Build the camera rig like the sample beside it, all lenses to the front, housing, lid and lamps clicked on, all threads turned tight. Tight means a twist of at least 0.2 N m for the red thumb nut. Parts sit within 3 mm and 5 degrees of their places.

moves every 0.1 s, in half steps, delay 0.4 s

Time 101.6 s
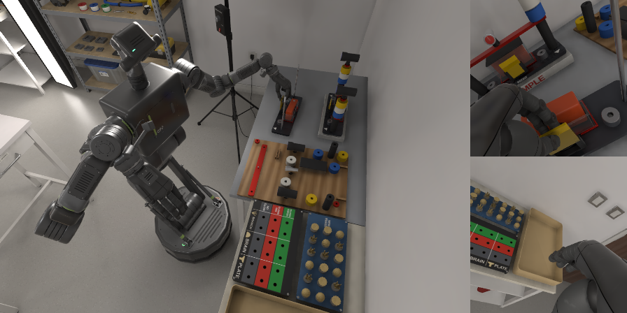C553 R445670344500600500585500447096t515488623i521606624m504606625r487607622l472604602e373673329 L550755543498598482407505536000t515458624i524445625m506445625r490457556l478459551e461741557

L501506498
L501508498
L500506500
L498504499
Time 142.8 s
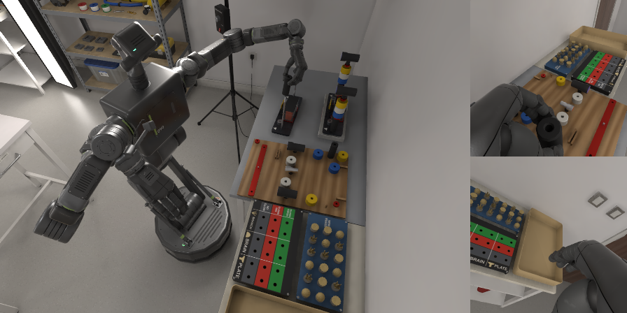C553 R446670344500600500585500447096t515488623i521606624m504606625r487607622l472604602e372673329 L549698508453582466441500581022t515471624i524435625m506433625r490457556l478458551e489682569

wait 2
L495500497503502495500
L492504498504502488500
L492508498504500488500
L492512498504500493500t501474490m500517492
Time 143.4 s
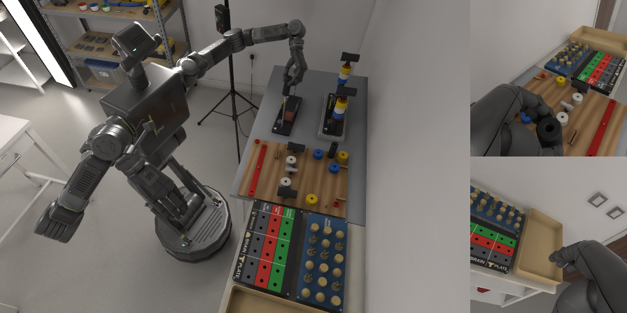C553 R446670344500600500585500447096t515488623i521606624m504606625r487607622l472604602e372673329 L549698508453582466441500581022t515471624i524435625m506433625r490457556l478458551e489683569

L495512497502500496500
L499512497501500498500
L501514498
L498514499
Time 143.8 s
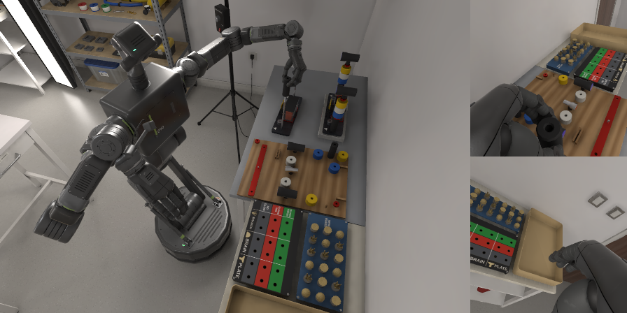C553 R446670344500600500585500447096t515488623i521606624m504606625r487607622l472604602e372673329 L548700508458585468442502581022t515471624i524435625m506433625r490457556l478458551e487681570

L498508499
hold
hold
hold
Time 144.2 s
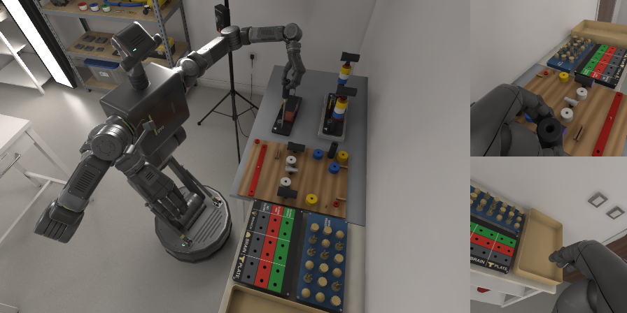C553 R446670344500600500585500447096t515488623i521606624m504606625r487607622l472604602e372673329 L548704508459586469442502581022t515471624i524436625m506433625r490457556l478458551e486681571

L499512497
L499526497
L500532500
L500530500502500501500
L498518499
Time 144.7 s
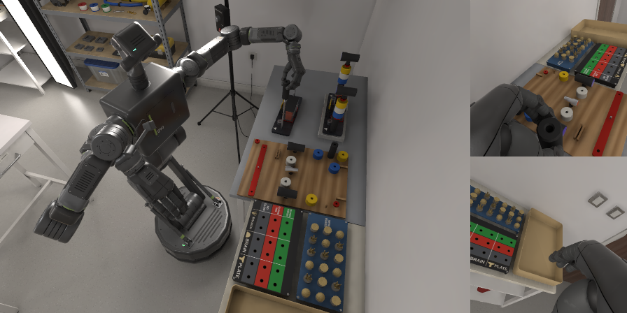C553 R446670344500600500585500447096t515488623i521606624m504606625r487607622l472604602e372673329 L548704508459586469442502581022t515471624i524436625m506433625r490457556l478458551e486681572

hold
hold
hold
hold
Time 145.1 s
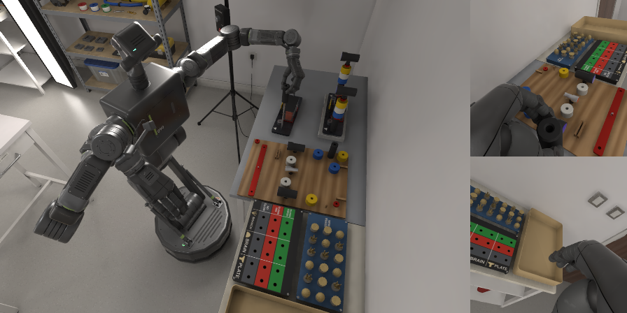C553 R446670344500600500585500447096t515488623i521606624m504606625r487607622l472604602e372673329 L548711508459586469442501581022t515471624i524436625m506433625r490457556l478458551e485681572

L498516499
L498536499
L501560498
L501574498
L498584499
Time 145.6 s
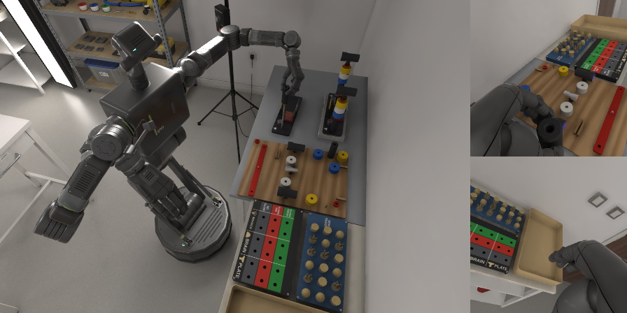C553 R446670344500600500585500447096t515488623i521606624m504606625r487607622l472604602e372673329 L548712508459586470442501581022t515471624i524436625m506433625r490457556l478458551e485681572

L498586499
L498588499
L498588499
L498586499
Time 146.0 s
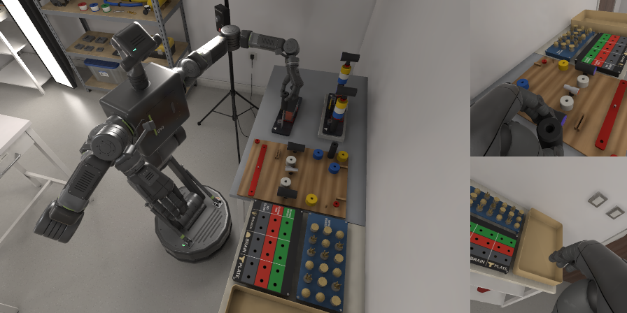C553 R446670344500600500585500447096t515488623i521606624m504606625r487607622l472604602e372673329 L548723508459586470442501581022t515471624i524436625m506433625r490457556l478458551e485681572

L499582497
L498566499t502473490
L498550499
L498532499e511510492
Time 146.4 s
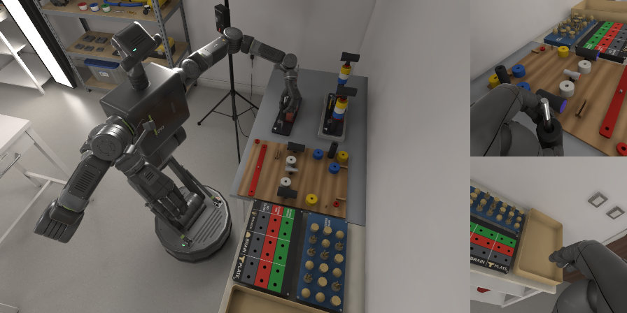C553 R446670344500600500585500447096t515488623i521606624m504606625r487607622l472604602e372673329 L548742508458586469442501581022t515471624i524436625m506433625r490457556l478458551e486684571

L499520497t501479494i499507498m499513495e507502495
Lt500493498i500503499m500505498
Lt500501500i500499500m500499500
Lt500501500
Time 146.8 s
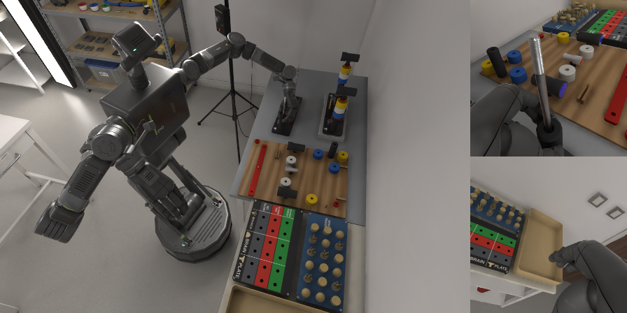C553 R446670344500600500585500447096t515488623i521606624m504606625r487607622l472604602e372673329 L548757508458586469442501581022t515471624i524436625m506433625r490457556l478458551e489689569

Lt500501500i500498500m500498500
Lt500502500i500498500m500498500
Lt500507500i500494500m500494500r500501501l500501501
L500496500t500509499i500492500m500493500r500501502l500500503
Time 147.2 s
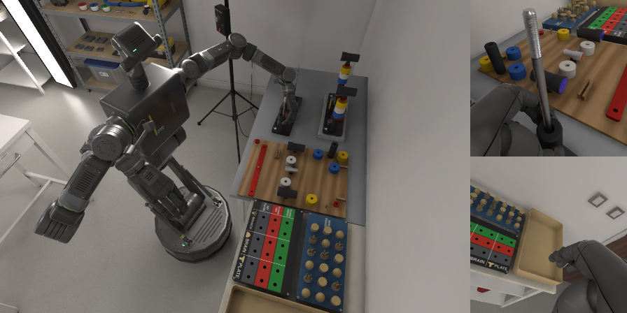C553 R446670344500600500585500447096t515488623i521606624m504606625r487607622l472604602e372673329 L548760508459586469442501581024t515473624i524435625m506432625r490457556l478458551e490690568

Lt500506499m500496500r500502506l500501503
Lt500502500r500501504l501502506
L498494499r500503504
L498476499r500502504l500500503
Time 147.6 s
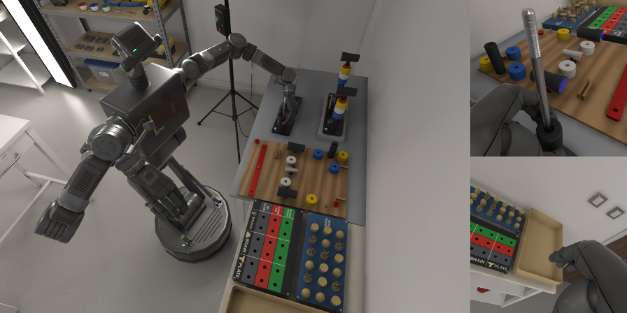C553 R446670344500600500585500447096t515488623i521606624m504606625r487607622l472604602e372673329 L548760508459586470442501581034t515478625i524430625m506427625r490457556l478459552e490690568

L498452499t500503500i500497500m500497500l500500502
L498422499
L498404499r500499501
L498390499r500499501
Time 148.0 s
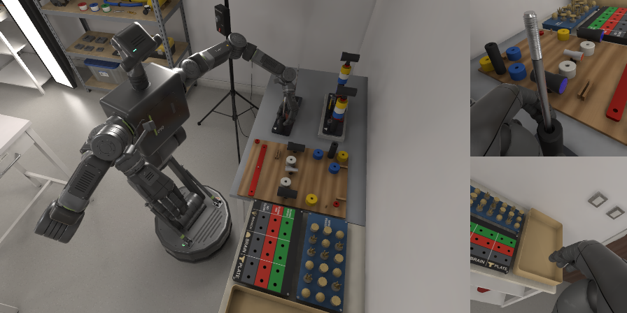C553 R446670344500600500585500447096t515488623i521606624m504606625r487607622l472604602e372673329 L548759508459586470442501581042t515482624i524425625m506425625r490460562l479461558e490689568

L499386497r500499501
L502388496499498502500
L505390494499492502500r500500501
L511404487499482502500
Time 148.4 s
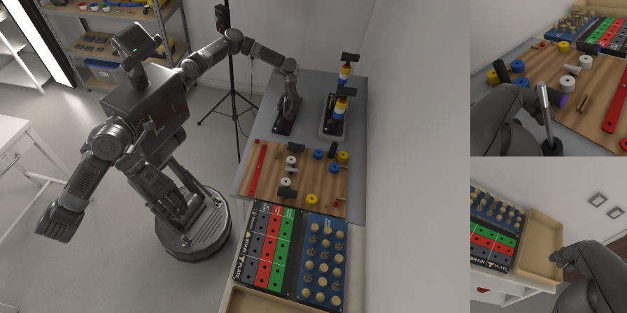C553 R446670344500600500585500447096t515488623i521606624m504606625r487607622l472604602e372673329 L548743508459586470442501581047t515484624i524422625m506422625r490460565l478461559e487685571

L518424482499472502500
L526452475499462502500
L531474469500452500500
L535488466500448500500
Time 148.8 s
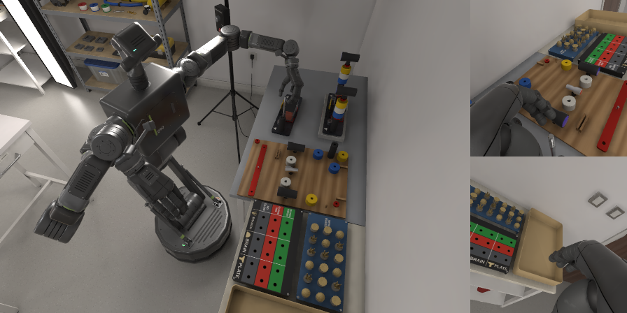C553 R446670344500600500585500447096t515488623i521606624m504606625r487607622l472604602e372673329 L549719507460586468438501579048t515485624i524422625m506422625r490460566l478461559e484681573

L535494466499448502500
L533496465497448501500
L533498465497446501500
L533500465497446501500
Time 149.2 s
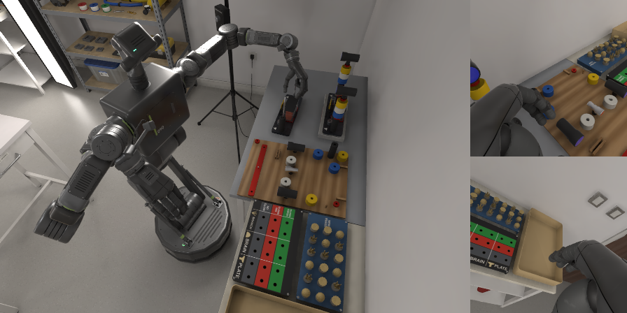C553 R446670344500600500585500447096t515488623i521606624m504606625r487607622l472604602e372673329 L555711501471585457418500557048t515485624i524422625m506422625r490460566l478461559e483680573

L533502465498446499500
L533508465498448499500
L533516465498448499500
L533526465498448499500
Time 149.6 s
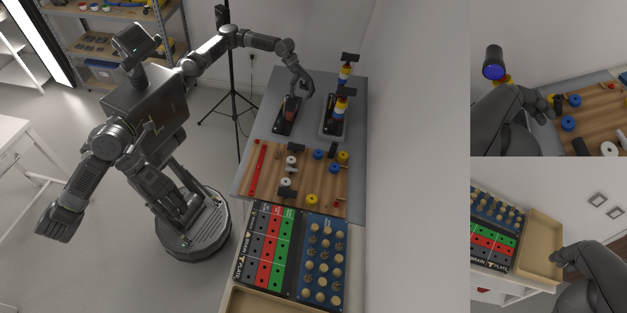C553 R446670344500600500585500447096t515488623i521606624m504606625r487607622l472604602e372673329 L563710494488585448403500523048t515485624i524422625m506422625r490460566l478461559e483680573

L532532467498448499500e546528456
L532540467498450499500e547534450
L532542467498452499500e549538442
L530550466498452499500
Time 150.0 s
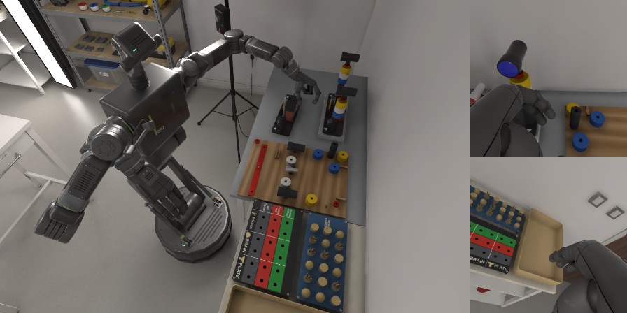C553 R446670344500600500585500447096t515488623i521606624m504606625r487607622l472604602e372673329 L571713487508584446401500486048t515485624i524422625m506422625r490460566l478461559e489684569

L530546466499452497500
L529548468501452498500
L528548465500452500500
L530550466498452499500
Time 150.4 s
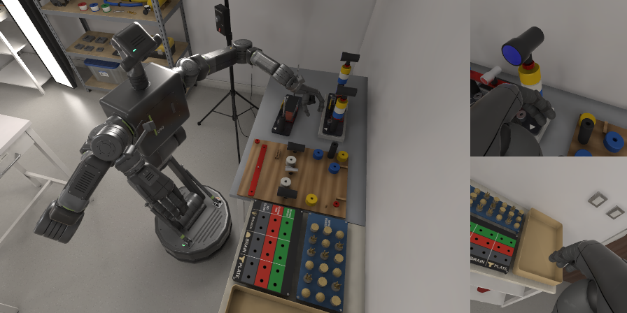C553 R446670344500600500585500447096t515488623i521606624m504606625r487607622l472604602e372673329 L578722480526583451412500452048t515485624i524422625m506422625r490460566l478461559e499691559

L530548466499454497500
L532552467501458498500
L534554468500464500500
L532554476500476500500
